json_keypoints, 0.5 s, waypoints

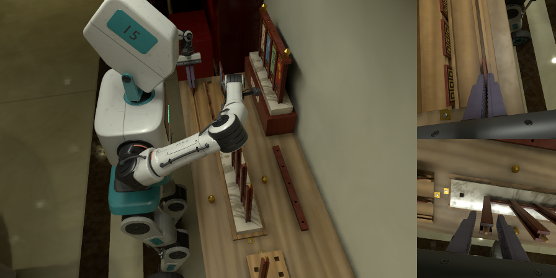R 382 39 1004, 0 1 -100, 6 -100 -1, 40. L 228 582 806, 3 -43 -90, -100 -6 0, 5. Base. Camera 261 -856 2029, 1 65 -76, 99 -9 -6
{"right": {"points": [381.9, 38.4, 1123.5, 380.0, 68.8, 1003.7, 383.7, 9.2, 1003.4]}, "left": {"points": [225.0, 634.4, 913.8, 216.0, 581.4, 805.7, 241.0, 583.0, 805.7]}, "base": [0.0, 0.0, 0.000]}

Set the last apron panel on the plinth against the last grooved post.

{"right": {"points": [381.8, 39.1, 1137.5, 380.0, 68.4, 1017.5, 383.7, 9.6, 1017.6]}, "left": {"points": [225.0, 634.9, 927.5, 218.5, 581.6, 819.7, 238.5, 582.8, 819.8]}, "base": [-0.1, 0.0, 0.000]}
